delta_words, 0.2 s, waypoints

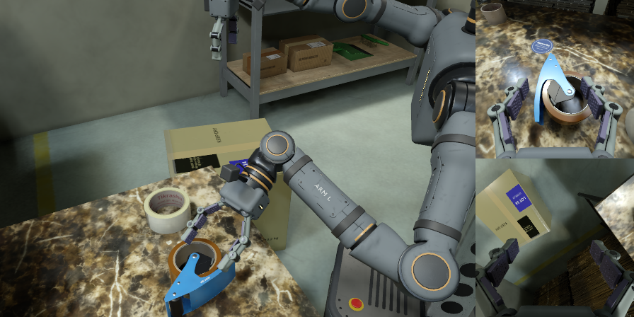R -32 397 986, 0 100 0, -32 0 -95, 106. L -58 564 476, -59 50 -64, -73 0 68, 82. Camera 651, 0 60 80, 100 0 0

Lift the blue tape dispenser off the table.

R right 0 tipaway 0 L left 7 down 28 near 7 tipaway 0
